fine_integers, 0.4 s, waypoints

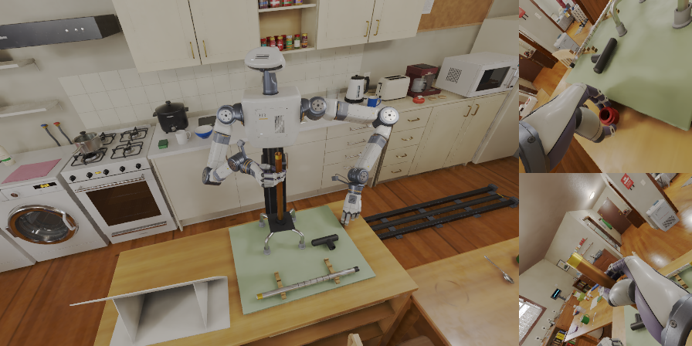R 483 27 381, 7 100 -1, 100 -7 2, 0, tips 18 45 122, 22 57 121, 5 56 120, -11 41 64, -22 39 60. L 409 337 21, 0 0 -100, -92 40 0, 35, tips 15 -22 124, 24 -72 125, 6 -72 125, -10 -40 66, -21 -39 59. Base. Camera 1212 -19 927, -80 -5 -59, -1 100 -8
48277,2727,38131,-12629,-11965,-12668,0,1775,4500,12202,2220,5734,12118,484,5610,11973,-1070,4086,6435,-2168,3885,5984,40891,33703,2115,17164,-26282,-58,3517,1542,-2156,12426,2378,-7174,12537,624,-7173,12513,-966,-3989,6646,-2092,-3879,5934,0,0,0

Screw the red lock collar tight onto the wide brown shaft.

48384,2834,37492,-12621,-11782,-12598,0,1874,6762,11044,2077,4696,11697,504,4853,11512,-965,4050,6569,-2037,3885,5942,40932,33691,1796,17158,-26269,-72,1648,1708,-4216,11879,2270,-6153,12272,623,-6213,12213,-965,-3990,6350,-2092,-3921,5688,-24,88,7
